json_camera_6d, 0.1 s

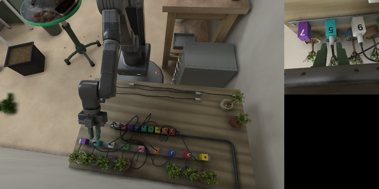R -213 189 645, -4 93 37, 99 9 -11, 20. Base. Camera 740, -7 -41 -91
{"arm": {"position": [-0.213, 0.189, 0.645], "rotation": [0.137, -0.358, 0.924, 0.990, 0.086, -0.114], "gripper": 0.020}, "base": [0.000, 0.000, 0.000]}

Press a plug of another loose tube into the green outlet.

{"arm": {"position": [-0.210, 0.140, 0.626], "rotation": [0.137, -0.360, 0.923, 0.990, 0.086, -0.114], "gripper": 0.020}, "base": [0.000, 0.000, 0.000]}
